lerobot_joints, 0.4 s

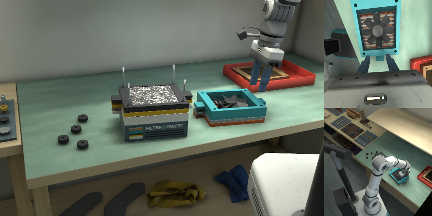R joints -16 16 123 10 41 85, 453 138 898, -3 11 -99, 98 22 -1, 48. Torso joints 435. Camera -539 426 1302, 90 0 -45, 1 -100 3
{"j1.pos": -15.9, "j2.pos": 16.4, "j3.pos": 123.5, "j4.pos": 10.1, "j5.pos": 40.7, "j6.pos": 85.4, "grip.pos": 43, "t1.pos": 434.6}

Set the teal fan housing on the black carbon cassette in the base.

{"j1.pos": -13.2, "j2.pos": 19.2, "j3.pos": 123.9, "j4.pos": 10.1, "j5.pos": 37.7, "j6.pos": 82.3, "grip.pos": 43, "t1.pos": 434.7}
